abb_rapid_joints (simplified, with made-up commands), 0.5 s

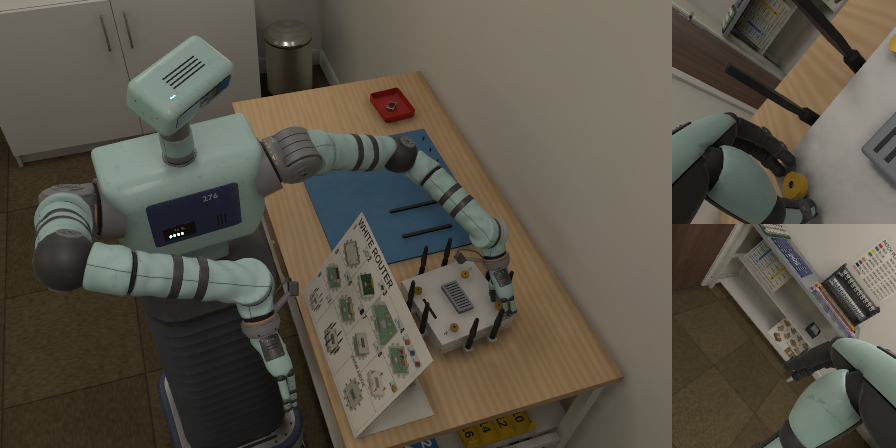R joints 124 33 -101 99 -120 77 -105, 477 41 348, 0 0 -100, 100 0 0, 81, tips 13 -10 103, 18 89 104, 3 90 105. L joints -14 68 5 75 95 -44 -17, 341 656 64, 0 11 -99, -100 -2 0, 32, tips 13 -17 104, 18 -62 105, 3 -62 106. Torso joints 321. Base. Camera 1029 -122 1405, -61 28 -74, 40 92 2
T_ROB_R: MoveAbsJ [123.8,32.6,-101.2,99.1,-120.1,76.8,-105.2], v10, fine, tool0;
T_ROB_R: g_MoveTo 80.6;
T_ROB_R: Set_thumb [12.6,-10.3,103.3];
T_ROB_R: Set_index [17.8,89.0,104.3];
T_ROB_R: Set_middle [3.4,89.6,105.3];
T_ROB_L: MoveAbsJ [-13.8,68.1,5.4,74.7,95.3,-43.5,-17.2], v10, fine, tool0;
T_ROB_L: g_MoveTo 32.2;
T_ROB_L: Set_thumb [13.2,-17.2,104.3];
T_ROB_L: Set_index [18.1,-61.8,105.2];
T_ROB_L: Set_middle [3.4,-62.1,105.6];
Set_torso [321.0];
Set_base [0.0,0.0,0.0];

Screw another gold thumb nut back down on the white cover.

T_ROB_R: MoveAbsJ [123.9,32.6,-101.1,99.3,-120.1,76.9,-105.1], v10, fine, tool0;
T_ROB_L: MoveAbsJ [-19.8,70.9,9.5,79.5,97.7,-44.1,-16.2], v50, fine, tool0;
T_ROB_L: g_MoveTo 32.9;
T_ROB_L: Set_thumb [13.5,-16.6,104.3];
T_ROB_L: Set_index [18.0,-62.0,105.2];
T_ROB_L: Set_middle [3.4,-62.3,105.5];
Set_base [0.1,0.0,0.0];
